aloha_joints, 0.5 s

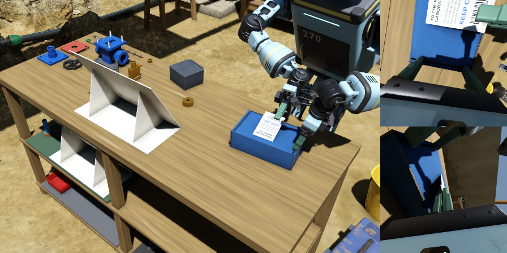R joints 110 -7 -110 80 7 -67 15, 615 162 106, 92 29 -26, 25 8 96, 0. L joints 106 40 -76 70 90 -85 -45, 626 278 89, 7 -23 -97, -96 -28 0, 96. Torso joints 420. Base. Camera 1562 735 924, -52 -58 -63, -74 67 1
[1.849, 0.707, -1.319, 1.226, 1.578, -1.492, -0.791, 0.87, 1.922, -0.115, -1.911, 1.403, 0.120, -1.174, 0.261, 0.00, 0.420, 0.000, 0.000, 0.000]

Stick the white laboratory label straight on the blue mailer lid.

[1.839, 0.705, -1.324, 1.222, 1.574, -1.485, -0.795, 0.87, 1.901, -0.123, -1.941, 1.396, 0.097, -1.180, 0.294, 0.10, 0.420, 0.000, 0.000, 0.000]
